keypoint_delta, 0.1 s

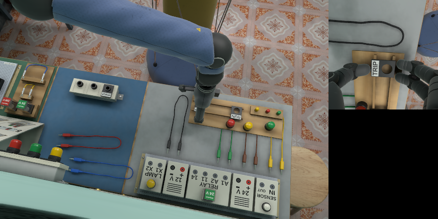R 120 931 355, 0 100 0, 19 0 98, 52, tips 0 -38 162, 15 36 163, -15 36 163. Base. Camera 949, -2 94 34, 100 2 0

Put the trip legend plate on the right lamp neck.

R500500500502500510498500490t500506497i500495497m500495497 B500500500
